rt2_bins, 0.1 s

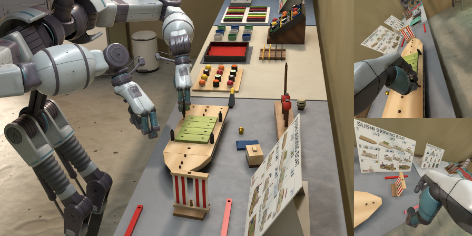R 569 -361 255, -2 7 -100, 81 -59 -6, 34, tips 23 21 138, 23 95 140, 8 54 93. L 522 124 120, 0 0 -100, -50 87 0, 3, tips 21 -46 153, 34 -69 155, 9 -71 154. Base. Camera 1179 -1624 1000, -33 83 -45, 94 34 -6

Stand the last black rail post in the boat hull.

0 128 128 128 128 128 128 181 128 128 128 128 128 128 128 128 128 128 128 128 128 128 128 255 128 128 128 128 128 128 128 128 128 128 128 128
